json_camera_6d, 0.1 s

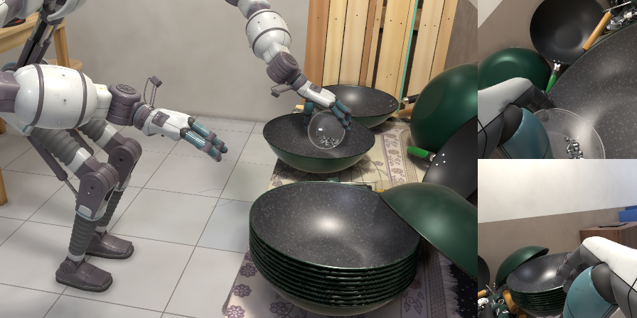R -63 -24 1246, 75 54 38, 41 7 -91, 50, tips 22 23 153, 30 94 155, 6 93 155. L 301 -111 1748, 29 80 53, -87 -1 49, 119, tips 22 14 151, 30 -130 153, 6 -121 155. Base. Camera 1347, 2 -89 -46
{"right": {"position": [-0.063, -0.024, 1.246], "rotation": [0.520, -0.837, 0.169, 0.409, 0.071, -0.910], "gripper": 0.050, "thumb": [0.022, 0.023, 0.153], "index": [0.030, 0.094, 0.155], "middle": [0.006, 0.093, 0.155]}, "left": {"position": [0.301, -0.111, 1.748], "rotation": [-0.392, 0.606, -0.692, -0.873, -0.009, 0.487], "gripper": 0.119, "thumb": [0.022, 0.014, 0.151], "index": [0.030, -0.130, 0.153], "middle": [0.006, -0.121, 0.155]}, "base": [0.000, 0.000, 0.000]}

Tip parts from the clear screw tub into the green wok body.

{"right": {"position": [-0.063, -0.024, 1.246], "rotation": [0.520, -0.837, 0.169, 0.409, 0.071, -0.910], "gripper": 0.050, "thumb": [0.022, 0.024, 0.153], "index": [0.030, 0.094, 0.155], "middle": [0.006, 0.094, 0.155]}, "left": {"position": [0.296, -0.104, 1.745], "rotation": [-0.373, 0.705, -0.603, -0.855, -0.008, 0.519], "gripper": 0.105, "thumb": [0.021, 0.012, 0.151], "index": [0.030, -0.127, 0.154], "middle": [0.006, -0.117, 0.155]}, "base": [0.000, 0.000, 0.000]}
